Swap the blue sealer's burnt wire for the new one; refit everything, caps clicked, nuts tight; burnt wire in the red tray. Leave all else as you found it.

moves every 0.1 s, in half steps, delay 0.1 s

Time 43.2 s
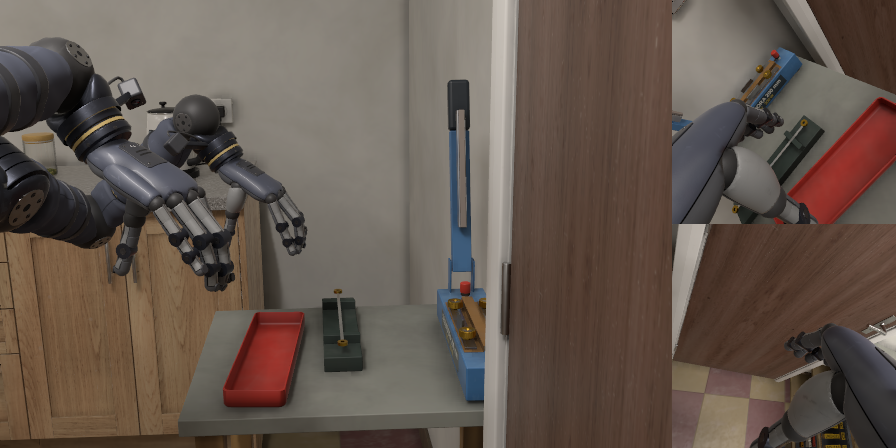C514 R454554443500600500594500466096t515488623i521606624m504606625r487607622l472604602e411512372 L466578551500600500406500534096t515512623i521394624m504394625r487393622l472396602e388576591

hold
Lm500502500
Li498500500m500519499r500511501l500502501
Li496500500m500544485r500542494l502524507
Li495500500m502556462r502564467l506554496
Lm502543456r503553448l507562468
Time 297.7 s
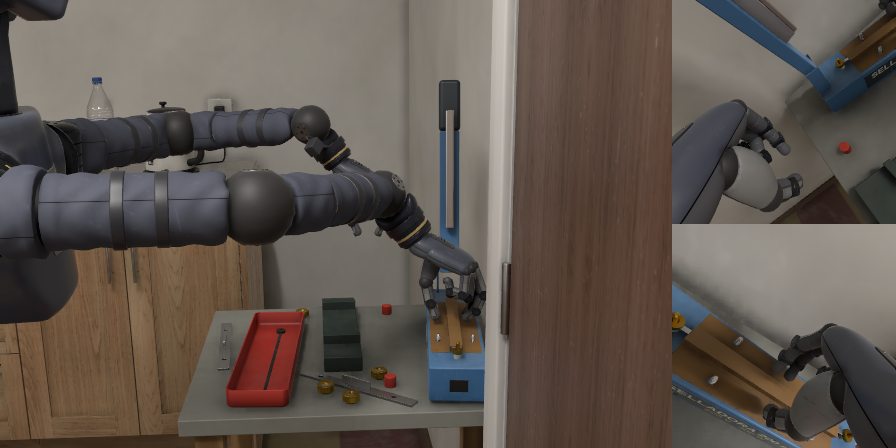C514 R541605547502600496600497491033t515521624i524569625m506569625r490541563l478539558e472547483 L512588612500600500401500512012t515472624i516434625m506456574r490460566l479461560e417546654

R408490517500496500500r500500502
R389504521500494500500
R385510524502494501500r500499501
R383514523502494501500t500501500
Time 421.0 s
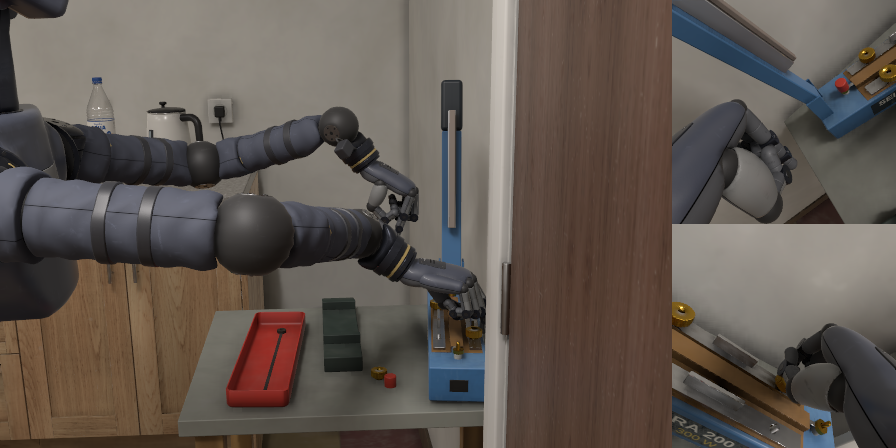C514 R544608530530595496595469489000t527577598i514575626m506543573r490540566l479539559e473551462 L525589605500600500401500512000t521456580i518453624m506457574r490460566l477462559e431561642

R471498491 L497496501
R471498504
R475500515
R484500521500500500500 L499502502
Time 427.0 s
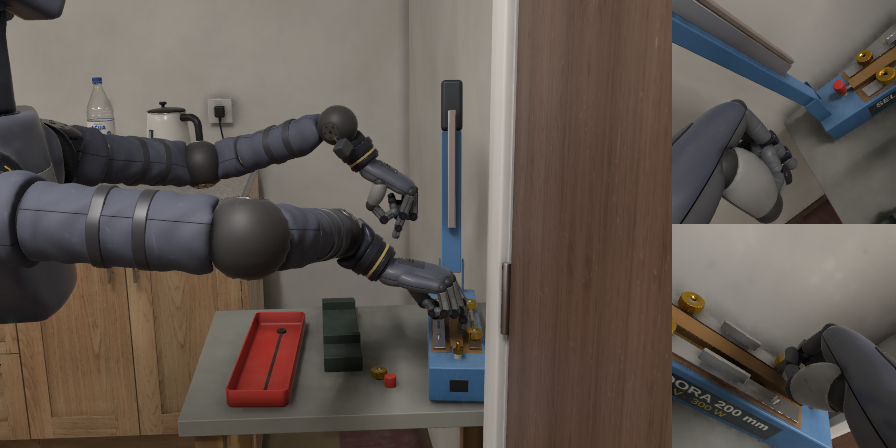C514 R537607532531595496594469488000t527577598i514571625m506543573r490540566l479539559e473551462 L524588604500600500401500512000t521456580i518453624m506457574r490460566l477462559e431561642

R527500499 L502500496
R524500487
R518500480
R513500473
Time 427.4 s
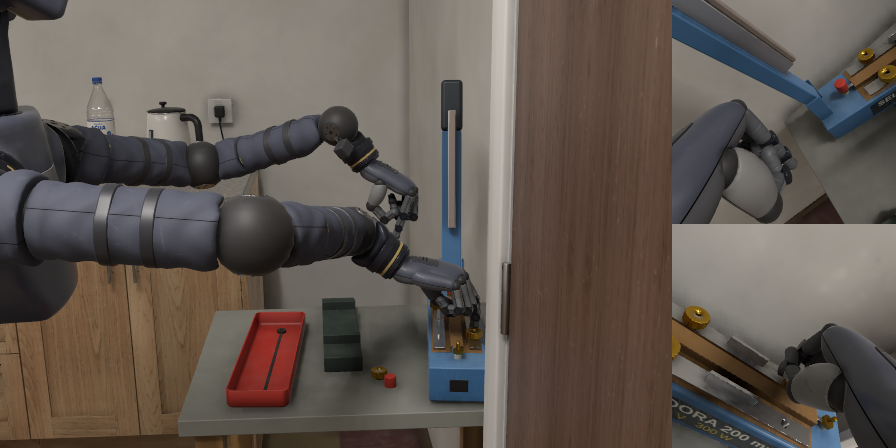C514 R542608534530595496595469489000t527577598i514571625m506543573r490540566l479539559e473552465 L525588605500600500401500512000t521456580i518453624m506457574r490460566l477462559e431561642

R507500466 L501500498
R506496468
R507490479
R505478494
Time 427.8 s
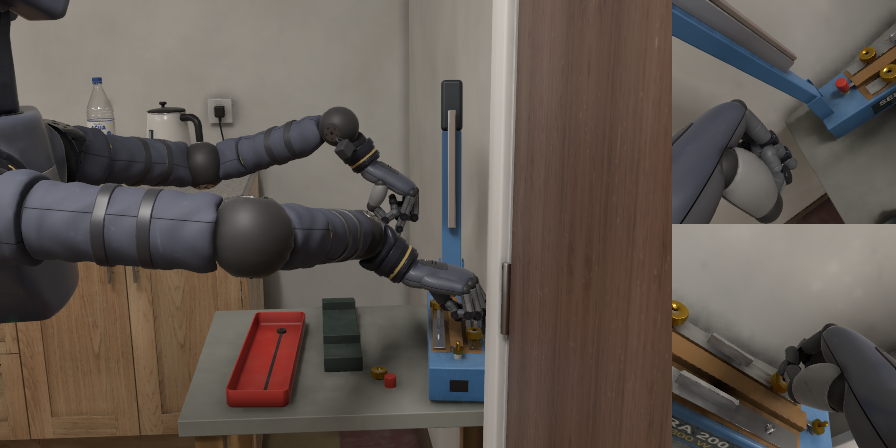C514 R545608529531595496595469489000t527577598i514574626m506543573r490540566l479539559e473551461 L525589605500600500401500512000t521456580i518453624m506457574r490460566l477462559e431561642

R497472501 L498500504
R477474492
R462480478
R472488480
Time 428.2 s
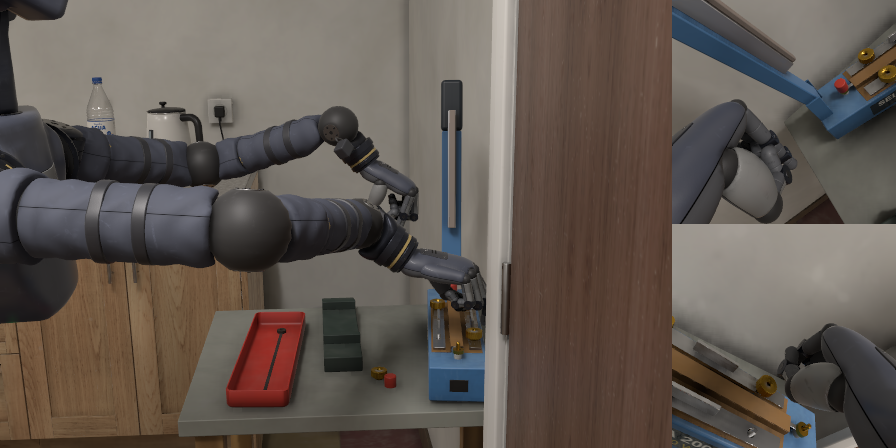C514 R543602527531595496594469489000t527577598i514572626m506543573r490540566l479539559e472548459 L525589605500600500401500512000t521456580i518453624m506457574r490460566l477462559e431561642

hold
R499500502
hold
hold
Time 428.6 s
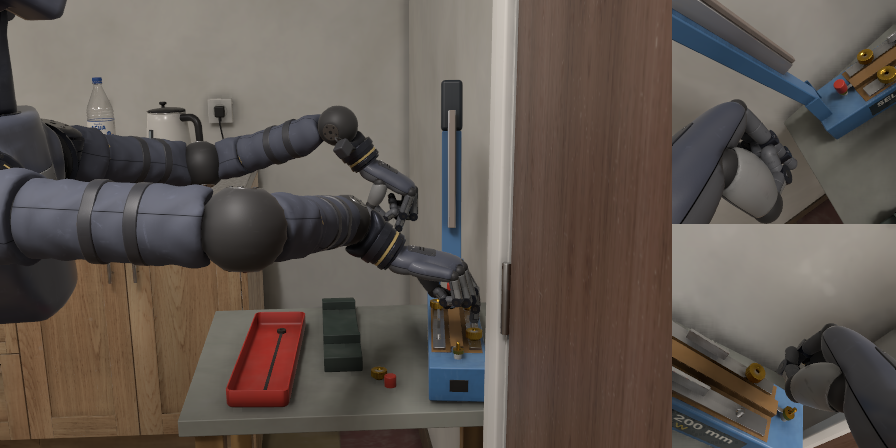C514 R540601525531595496594469489000t527577598i514572626m506543573r490540566l479539559e472547455 L525588605500600500401500512000t521456580i518453624m506457574r490460566l477462559e431561642

hold
R508498502498478510500t491462524m500501501l500501501
R520498509494456522500t491453526
R526498510493446530500t489454523
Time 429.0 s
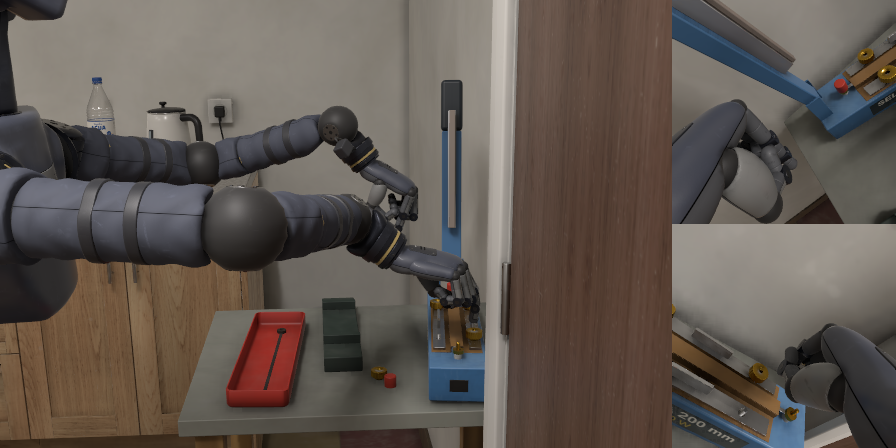C514 R540601526528596497596472495000t527574601i514571626m506543573r490540566l479539559e472546454 L524588605500600500401500512000t521456580i518453624m506457574r490460566l477462559e431561642

R525498512494440532500t494473508
R527496513495440531500t496488502e503486517 Le500500500
R525492514495446526500e506494536 Le500500500
R519494511498460519500l500499500e504506535
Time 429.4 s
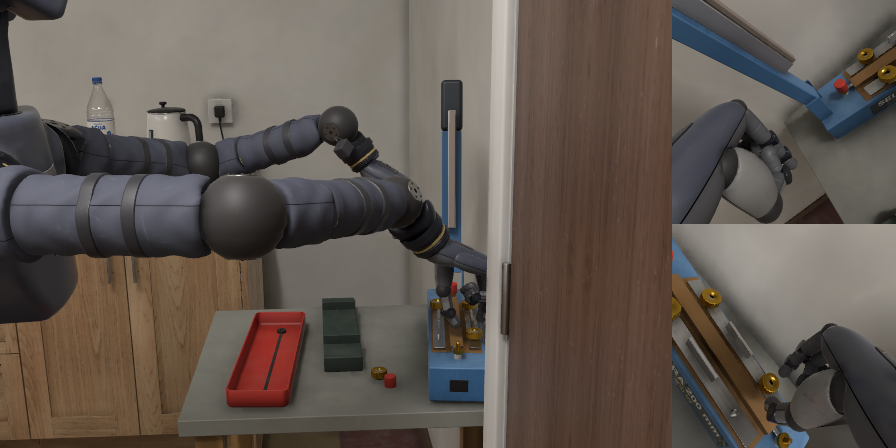C514 R544601528508600499594493533013t516529624i515569625m506544574r490540566l479540560e472543455 L525588605500600500401500512000t521456580i518453624m506457574r490460566l477462559e431561642

R508500506500480509500e502508519
Re500498504
hold
R498504499
